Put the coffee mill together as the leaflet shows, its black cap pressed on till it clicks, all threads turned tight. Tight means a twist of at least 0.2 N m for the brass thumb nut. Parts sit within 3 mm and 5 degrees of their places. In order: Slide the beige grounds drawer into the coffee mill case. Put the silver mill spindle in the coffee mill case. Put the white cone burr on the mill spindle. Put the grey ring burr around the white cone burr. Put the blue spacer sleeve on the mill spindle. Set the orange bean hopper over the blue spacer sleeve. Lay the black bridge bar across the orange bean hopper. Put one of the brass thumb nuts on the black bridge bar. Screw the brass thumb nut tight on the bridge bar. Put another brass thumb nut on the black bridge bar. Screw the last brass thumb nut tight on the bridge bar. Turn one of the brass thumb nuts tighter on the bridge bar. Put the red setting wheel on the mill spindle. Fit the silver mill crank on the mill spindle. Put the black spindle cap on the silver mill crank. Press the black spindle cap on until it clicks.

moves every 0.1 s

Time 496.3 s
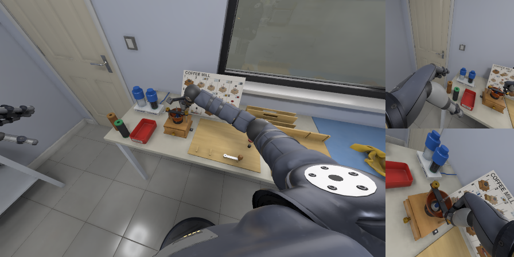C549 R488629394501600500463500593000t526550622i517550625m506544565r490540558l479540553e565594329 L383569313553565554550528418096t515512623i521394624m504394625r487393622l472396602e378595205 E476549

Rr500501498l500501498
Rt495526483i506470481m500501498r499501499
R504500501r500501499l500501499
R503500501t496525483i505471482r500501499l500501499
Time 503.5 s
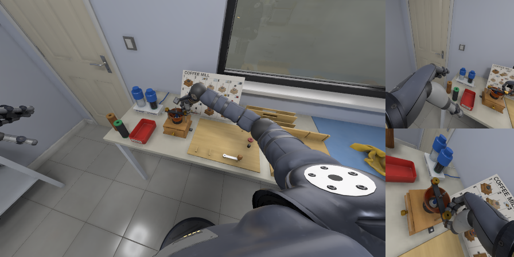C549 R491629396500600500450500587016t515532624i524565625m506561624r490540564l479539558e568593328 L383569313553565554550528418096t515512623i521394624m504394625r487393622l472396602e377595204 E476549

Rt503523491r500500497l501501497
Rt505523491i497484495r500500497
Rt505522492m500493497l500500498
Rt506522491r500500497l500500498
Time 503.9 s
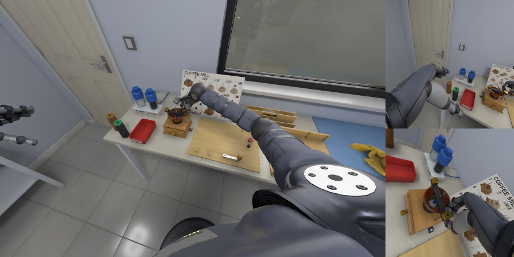C549 R491629396500600500450500587013t513533623i525565625m505559624r490540561l479540555e568593328 L383569313553565554550528418096t515512623i521394624m504394625r487393622l472396602e377595204 E476549

Rt506526489i496481493m500491496l500500498
Rt507529487i496480493m500489496r500501497l500501498
Rt507531486i495478492m500488495l500501498
R499499499500505500500m500489495
R498499499500511500500r500501499l500501499
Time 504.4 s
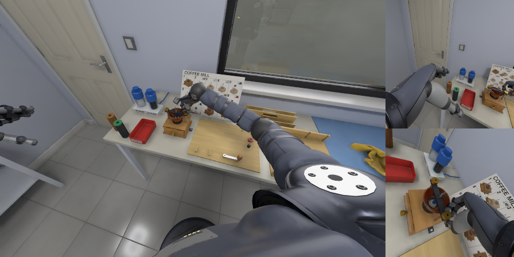C549 R491629396500600500453500588012t512534623i524565626m505558624r490541557l479541552e567593328 L383569313553565554550528418096t515512623i521394624m504394625r487393622l472396602e377595204 E476549

R499499499500515500500t509531485l500501499
R499499499500516500500
R499499500500516500500t512531485r499501499
R499499500500515500500
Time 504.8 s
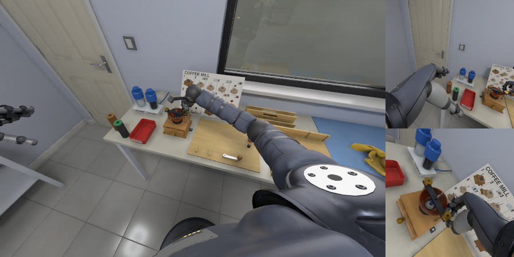C549 R491629396500600500474500597011t509535623i524564625m505558624r490542557l478542551e564595328 L383569313553565554550528418096t515512623i521394624m504394625r487393622l472396602e377595204 E476549

R498499499500511500500
Rt514528486i497478491m500498499r500501499
Ri497477490m501501501
hold
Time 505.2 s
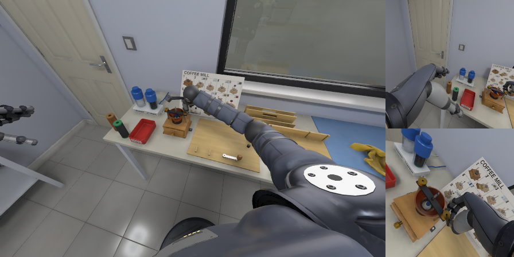C549 R491630396500600500484500599005t510538622i524564625m506551621r490543556l478542551e562595328 L383568313553565554550528418096t515512623i521394624m504394625r487393622l472396602e376595204 E476549

hold
hold
Rt515528486i496476490
hold
hold
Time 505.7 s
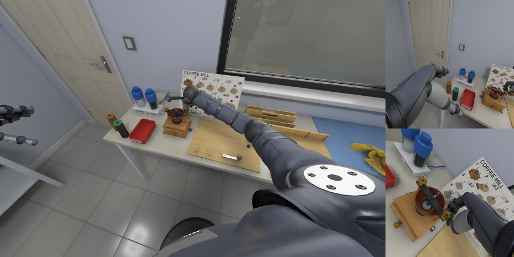C549 R491630396500600500484500599005t510538622i521564625m506551621r490543556l478542551e562595328 L383568313553565554550528418096t515512623i521394624m504394625r487393622l472396602e376595204 E476549

R499500500500500500500
Rt516528486i499476490m500501501
hold
hold
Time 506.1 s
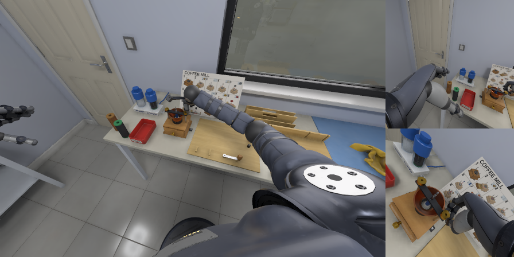C549 R492630396500600501484500599005t512537622i523564625m506552622r490543556l478542551e563595328 L383568313553565554550528418096t515512623i521394624m504394625r487393622l472396602e376595204 E476549

R496500499t510518493i498485495
Rt501503499i499497499
Rt499499500i499501500
Rt500498500i499502500m500502500
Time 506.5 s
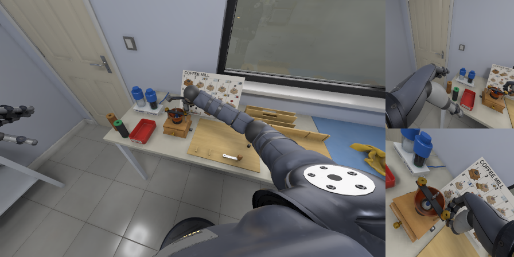C549 R492630396500600500484500599008t510535622i523566626m506552622r490543556l478542551e563595328 L383569313553565554550528418096t515512623i521394624m504394625r487393622l472396602e377595204 E476549

Rt501497500i499503500m500504500
Rt502493500i499506500m501511501r500499501l500499501
Rt504485502i500511500m501520503r500499502
Rt505484502i501507500m500524503r500498506l501498505
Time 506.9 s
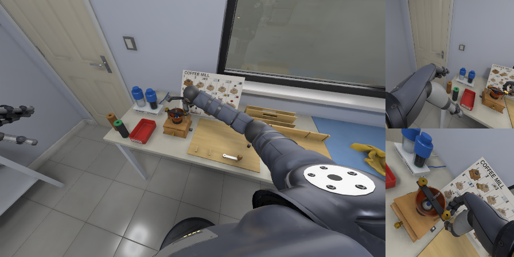C549 R491630396500600500484500599030t512525623i522574626m507566624r490542557l478541552e562595328 L383569313553565554550528418096t515512623i521394624m504394625r487393622l472396602e377595204 E476549

Rt503491502i502502500m500516502r500499504l501499504
R501500500t502498501i501498500m500504501r500497505l500500505
R502499500i501498500m500497501r500498503l500499504
Rr500499503l501499504
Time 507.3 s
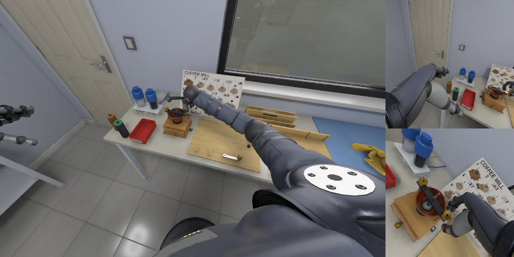C549 R491629396500600500484500599039t515520625i524574626m507575625r490539563l478539558e562595328 L383569313553565554550528418096t515512623i521394624m504394625r487393622l472396602e377595204 E476549

Rr500500502 L501500500
hold
Rr500501501 L500500500
R500500500r500501501
Rr500501501
hold
R499500500
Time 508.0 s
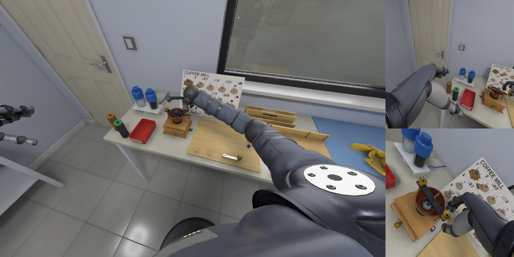C549 R491629396500600500484500599038t515520625i524574626m506573625r490540566l479539560e562595328 L383569313553565554550528418096t515512623i521394624m504394625r487393622l472396602e377595204 E476549

R498500500500494500500
R497499499500488500500
R498499499500485500500
R500499500500485500500
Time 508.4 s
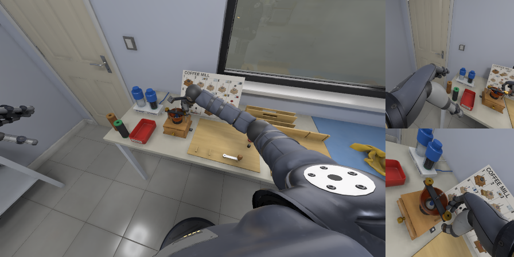C549 R490629396501600500467500594038t515520625i524574626m506573625r490540566l479539560e564595328 L383569313553565554550528418096t515512623i521394624m504394625r487393622l472396602e377595204 E476549

R501500500500485500500
R501500500500485501500
R500500500500490501500
hold
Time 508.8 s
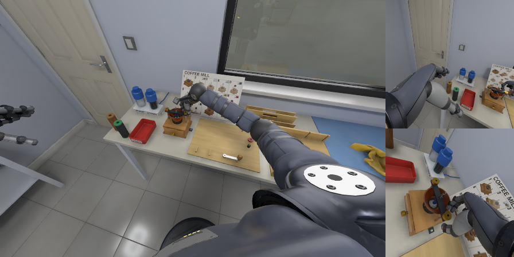C549 R491629396500600501451500587038t515520625i524574626m506573625r490540566l479539560e567594328 L383569313553565554550528418096t515512623i521394624m504394625r487393622l472396602e377595204 E476549

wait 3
R501500500
hold
R501500499
hold
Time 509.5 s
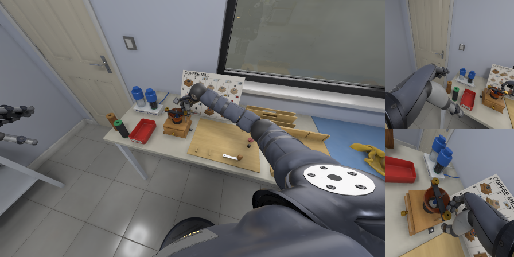C549 R491629395500600501451499587038t515520625i524574626m506573625r490540566l479539560e568594328 L383569313553565554550528418096t515512623i521394624m504394625r487393622l472396602e377595204 E476549

hold
R499500500
R497500500
hold
R499500500
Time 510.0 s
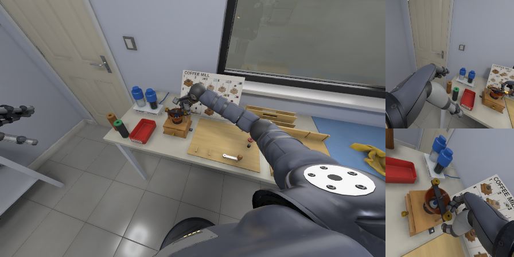C549 R490629395500600500451500587038t515520625i524574626m506573625r490540566l479539560e567594328 L383569313553565554550528418096t515512623i521394624m504394625r487393622l472396602e377595204 E476549

hold
hold
Rt500506500i500494500m500495500
hold
Rt500506500i500494500m500495500
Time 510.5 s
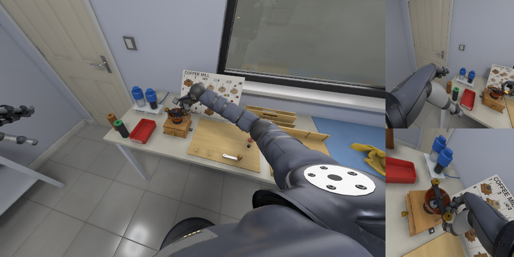C549 R490629396500600500451499587030t515524625i524569626m506570626r490540566l479539560e567594328 L383569313553565554550528418096t515512623i521394624m504394625r487393622l472396602e377595204 E476549

Rt500505500i500494500m500495500
Rt500505500i500494500m500495500
Rt500505500i500494500m500495500
Rt500505500m500494500
Rt500508497i499495498m500496498
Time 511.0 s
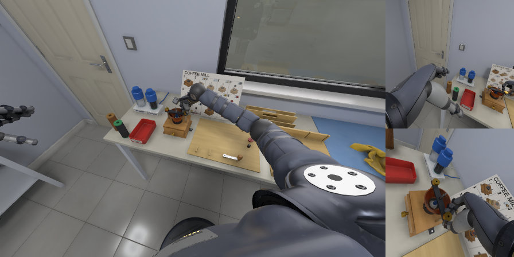C549 R490629396500600501451499587019t515529625i524563626m506564626r490540566l479539560e567594328 L383569313553565554550528418096t515512623i521394624m504394625r487393622l472396602e377595204 E476549

Rt502523492i498488496m499490495r500500498l500500498
Rt504535483i497482492m499484491r500500497l500500497
Rt504537482i497480492m499482491
Rt504537482m499482491r500500497l501500497
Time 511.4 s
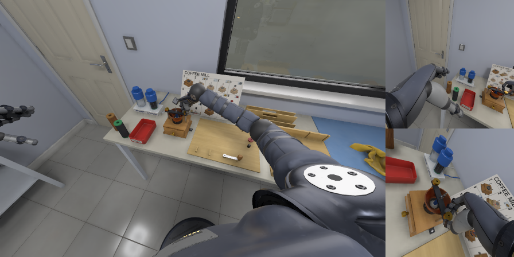C549 R490630395500600500451500587015t516532624i525561625m506563625r490540563l479539557e567594328 L383569313553565554550528418096t515512623i521394624m504394625r487393622l472396602e377595204 E476549

Rr500500497
Rl501501498
Rr500500497l500500498
hold
Rr500501497l500500498
